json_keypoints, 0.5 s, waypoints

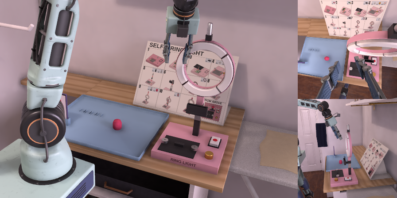R 495 -180 357, 37 17 -91, 42 -91 0, 48. Base. Camera -559 -526 754, 82 34 -45, 41 -91 5
{"arm": {"points": [450.7, -200.4, 466.1, 481.0, -148.7, 356.7, 509.2, -210.3, 356.4]}, "base": [0.0, 0.0, 0.000]}

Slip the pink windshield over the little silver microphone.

{"arm": {"points": [456.2, -119.9, 292.1, 463.3, -49.2, 189.7, 518.2, -88.8, 188.5]}}
